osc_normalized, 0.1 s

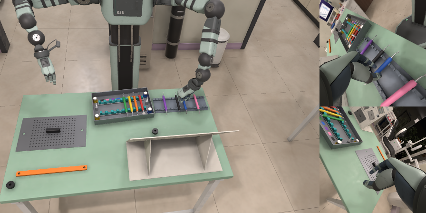R 414 -368 141, 0 0 -100, 94 33 0, 13, tips 12 21 104, 12 58 106, 5 37 62, -8 33 55. L 481 280 38, 0 23 -97, -2 97 23, 9, tips 13 -24 105, 13 -54 106, 5 -37 62, -8 -34 55. Base. Camera 1339 -84 1048, -62 17 -77, 14 98 11

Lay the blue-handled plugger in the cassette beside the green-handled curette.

[0.000, 0.000, 0.000, 0.000, 0.000, 0.000, 0.68, 0.000, 0.000, 0.000, 0.000, 0.000, 0.000, 0.000, 0.000, 0.000, 0.000, 0.000, 0.000, -0.002, 0.006, -0.020, 0.012, -0.003, -0.001, 0.78, 0.000, 0.000, 0.000, 0.000, 0.000, 0.000, 0.000, 0.000, 0.000, 0.000, 0.000, 0.000, 0.000, 0.000, 0.000]
